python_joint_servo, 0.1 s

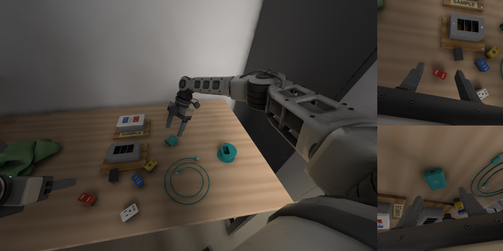R joints 83 30 -100 54 121 -75 -92, 543 -163 201, -16 43 -89, -94 -33 1, 72. L joints 26 59 -28 133 -126 80 28, 414 216 270, 49 -22 -85, -42 -91 0, 62. Torso joints 444. Base. Head -25 42. Camera 116 -35 624, 67 -32 -67, -43 -90 0
right.servo_j([1.445, 0.516, -1.750, 0.949, 2.117, -1.306, -1.601])
right.gripper.move(0.072)
left.servo_j([0.446, 1.032, -0.495, 2.322, -2.195, 1.403, 0.482])
left.gripper.move(0.062)
torso.move(0.444)
base.move(0.000, 0.000, 0.000)
head.move(-0.443, 0.733)

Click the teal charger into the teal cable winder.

right.servo_j([1.434, 0.489, -1.737, 0.902, 2.122, -1.316, -1.638])
head.move(-0.440, 0.733)
